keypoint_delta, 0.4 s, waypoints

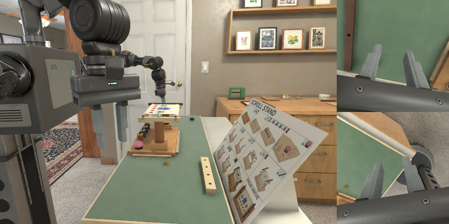R -110 135 336, 0 100 0, -77 0 -64, 31. L -29 262 1230, 17 98 -2, -3 -2 -100, 36. Base. Camera 399, 0 24 97, 100 1 0

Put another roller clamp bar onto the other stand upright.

R500500500 L516566596460504504458502504 B500500500
